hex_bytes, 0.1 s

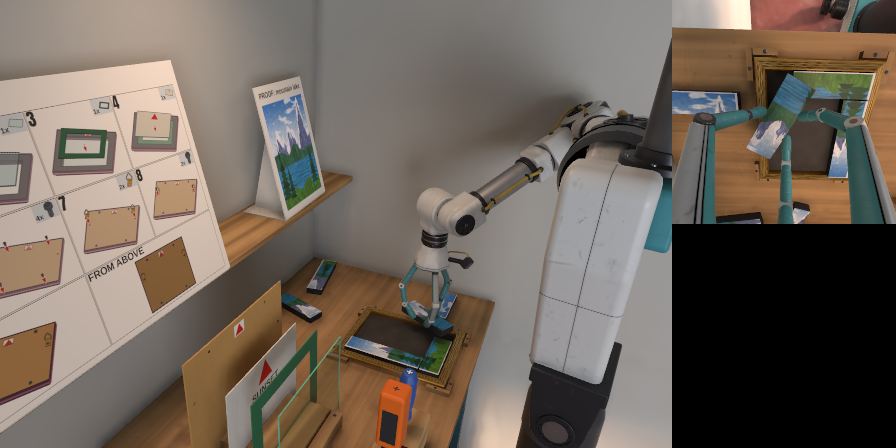R 244 711 1059, 0 100 0, -80 1 -60, 47, tips 0 -35 199, 22 17 198, -21 17 198. Base. Camera 775, 1 40 91, 100 -3 0

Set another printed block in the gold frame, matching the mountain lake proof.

7C38D28277EC80C6D5D05800800800800800800800800800800800800
